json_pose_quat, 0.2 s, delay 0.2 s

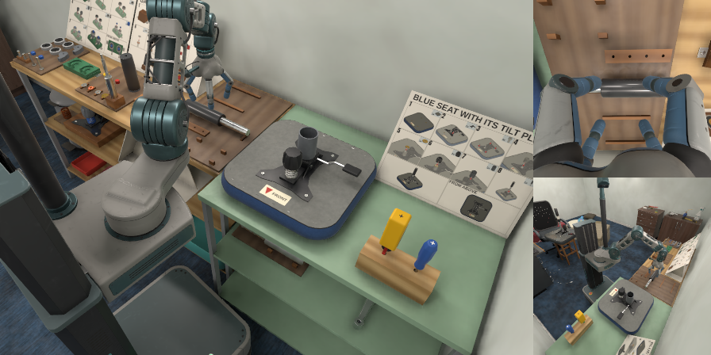R 562 314 122, -1 0 -100, 61 80 0, 96, tips 0 -58 157, 57 0 157, 0 58 158, -58 0 158. Base. Camera -169 -617 921, 52 46 -72, 68 -73 2
{"arm": {"position": [0.562, 0.314, 0.122], "rotation": [0.002, -0.319, -0.948, 0.002], "gripper": 0.096, "thumb": [0.000, -0.058, 0.157], "index": [0.057, 0.000, 0.157], "middle": [0.000, 0.058, 0.158], "ring": [-0.058, 0.000, 0.158]}, "base": [0.000, 0.000, 0.000]}

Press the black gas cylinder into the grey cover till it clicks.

{"arm": {"position": [0.562, 0.313, 0.073], "rotation": [0.002, -0.315, -0.949, 0.002], "gripper": 0.097, "index": [0.058, 0.000, 0.157], "ring": [-0.059, 0.000, 0.157]}}
